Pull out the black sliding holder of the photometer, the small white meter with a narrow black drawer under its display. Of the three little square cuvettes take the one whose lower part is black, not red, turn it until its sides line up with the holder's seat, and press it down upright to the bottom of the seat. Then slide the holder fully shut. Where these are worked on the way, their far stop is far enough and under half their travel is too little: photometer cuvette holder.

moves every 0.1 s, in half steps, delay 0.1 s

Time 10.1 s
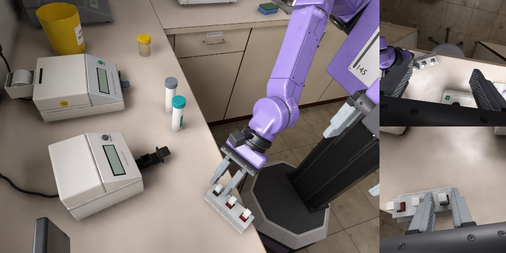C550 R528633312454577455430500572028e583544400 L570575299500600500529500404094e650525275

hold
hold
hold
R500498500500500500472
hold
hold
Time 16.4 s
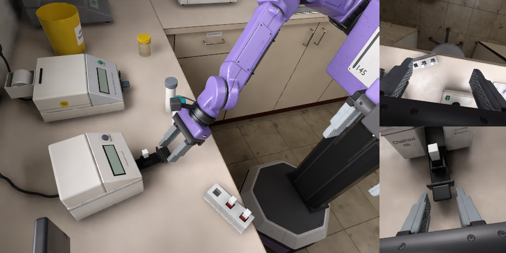C550 R496638340443577470453500588043e573551411 L569575299500600500529500404094e650525275

R500500500500500500460
R500500500500500500460
R500500500500500500473
hold
R498500498
R482500488
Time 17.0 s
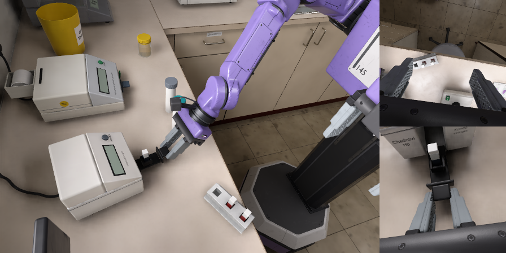C550 R496638340443577470453500588027e573551411 L570575299500600500529500404094e650525275

R463500478
R445500469 L500500500
R438500463
R440500466
R449500469
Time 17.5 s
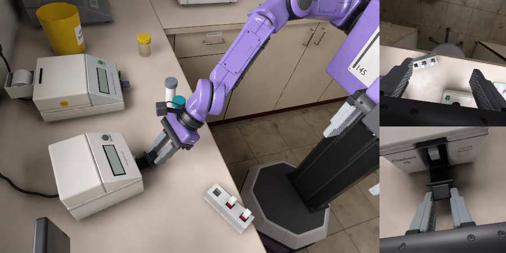C550 R487638336444577471453499588027e570562410 L570575299500600500529500404094e650525275

R460498476
R471500484
hold
hold
hold
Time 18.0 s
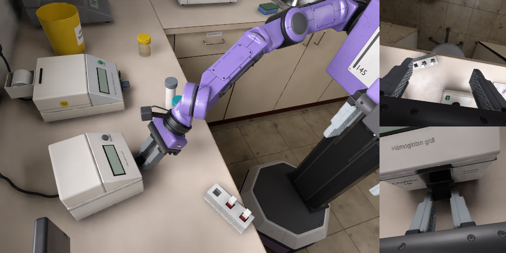C550 R481638332444577470453500588027e572577403 L570575299500600500529500404094e650525275

hold
R495500497498500502519
hold
hold
hold
